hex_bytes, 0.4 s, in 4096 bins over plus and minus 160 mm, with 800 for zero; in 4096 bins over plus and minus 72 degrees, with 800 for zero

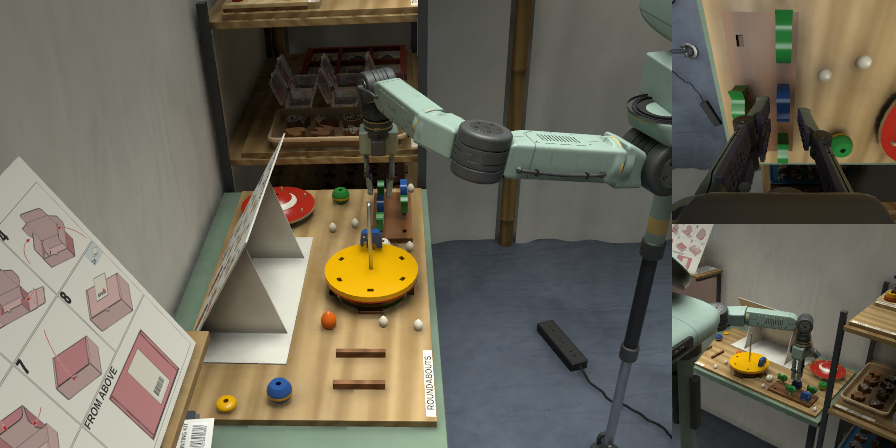R 54 811 1470, -1 100 0, -100 -1 6, 30. Base. Camera 916, -3 53 85, 100 6 0

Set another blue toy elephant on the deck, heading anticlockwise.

7FE7FD970800800800C02800800800
